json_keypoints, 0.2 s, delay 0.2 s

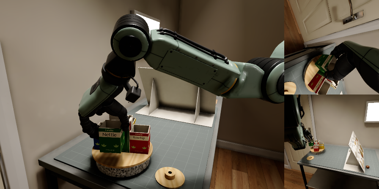R 512 555 159, 19 -47 -86, 69 69 -22, 55, tips 20 17 149, 31 92 150, 8 90 150, -14 52 68. Base. Camera 123 780 375, 73 -64 -26, -66 -75 0
{"arm": {"points": [489.4, 611.3, 262.9, 486.0, 529.1, 167.9, 537.7, 580.5, 151.0], "thumb": [19.7, 17.0, 148.7], "index": [31.0, 92.4, 150.4], "middle": [8.0, 89.5, 150.0], "ring": [-13.7, 51.6, 67.7]}, "base": [0.0, 0.0, 0.000]}

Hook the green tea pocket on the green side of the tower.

{"arm": {"points": [493.0, 598.2, 237.8, 490.5, 520.6, 141.5, 534.3, 559.5, 127.7], "thumb": [19.7, 27.4, 147.7], "index": [30.2, 88.2, 149.6], "middle": [7.8, 83.7, 148.6], "ring": [-13.7, 51.2, 67.9]}}
